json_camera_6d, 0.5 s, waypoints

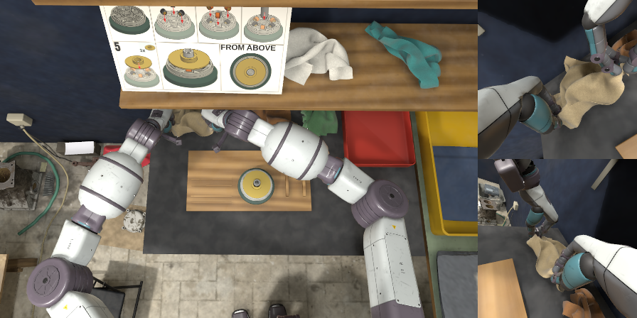R -81 -115 1205, 0 26 97, -64 -74 20, 0, tips 25 55 153, 30 75 154, 6 62 154. L -256 -122 1253, -1 25 97, -5 97 -25, 0, tips 19 -49 153, 31 -63 155, 6 -58 153. Base. Camera 1209, 0 -26 -97
{"right": {"position": [-0.081, -0.115, 1.205], "rotation": [-0.766, 0.621, -0.167, -0.643, -0.740, 0.198], "gripper": 0.000, "thumb": [0.025, 0.055, 0.153], "index": [0.030, 0.075, 0.154], "middle": [0.006, 0.062, 0.154]}, "left": {"position": [-0.256, -0.122, 1.253], "rotation": [0.999, 0.053, -0.007, -0.053, 0.966, -0.254], "gripper": 0.000, "thumb": [0.019, -0.049, 0.153], "index": [0.031, -0.063, 0.155], "middle": [0.006, -0.058, 0.153]}, "base": [0.000, 0.000, 0.000]}

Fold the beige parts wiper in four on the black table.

{"right": {"position": [-0.081, -0.103, 1.194], "rotation": [-0.767, 0.620, -0.166, -0.642, -0.741, 0.198], "gripper": 0.000, "thumb": [0.023, 0.069, 0.147], "index": [0.030, 0.068, 0.151], "middle": [0.007, 0.057, 0.151]}, "left": {"position": [-0.267, -0.110, 1.216], "rotation": [0.998, 0.061, -0.008, -0.061, 0.965, -0.253], "gripper": 0.000, "thumb": [0.023, -0.068, 0.146], "index": [0.029, -0.048, 0.149], "middle": [0.006, -0.057, 0.152]}, "base": [0.000, 0.000, 0.000]}
